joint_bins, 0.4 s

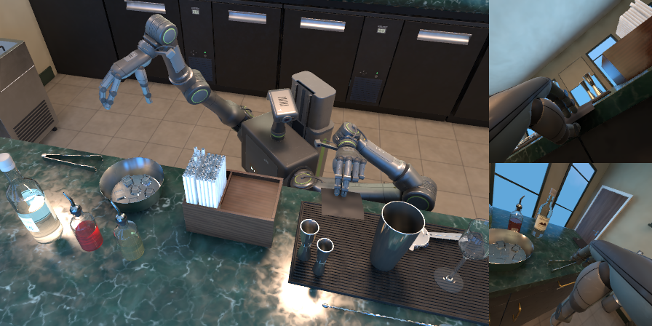R joints 137 19 27 17 -110 21, 636 -39 1266, 23 10 -97, 97 2 24, 114, tips 18 -13 147, 25 124 148, 5 125 149, -15 125 145, -33 123 122. L joints 84 139 140 83 -104 66, 200 511 1104, 57 62 -54, -36 -40 -84, 20, tips 18 -35 148, 28 -72 149, 7 -72 149, -12 -48 78, -26 -47 71. Torso joints 276. Camera 843 995 1958, -38 -61 -70, -85 53 0

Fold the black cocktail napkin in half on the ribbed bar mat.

128 128 128 128 128 128 255 128 128 128 128 128 128 128 128 128 128 128 128 128 128 128 124 134 123 129 135 126 15 128 124 128 128 133 128 128 133 128 128 128 128 128 128 128 128
